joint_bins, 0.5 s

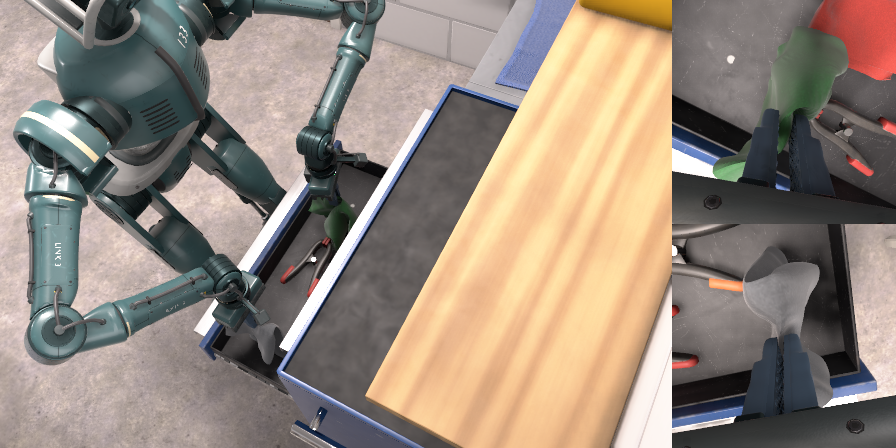R joints 69 57 -107 118 57 -65 71, 348 -235 155, 7 -1 -100, 0 -100 1, 3. L joints 73 33 -111 113 59 -71 107, 351 110 154, 7 3 -100, 30 -95 -1, 10. Torso joints 360. Base. Camera 886 -516 1417, -34 38 -86, 86 49 -12

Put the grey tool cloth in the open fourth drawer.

122 126 125 127 119 130 132 0 121 131 125 127 118 135 129 13 128 128 128 128
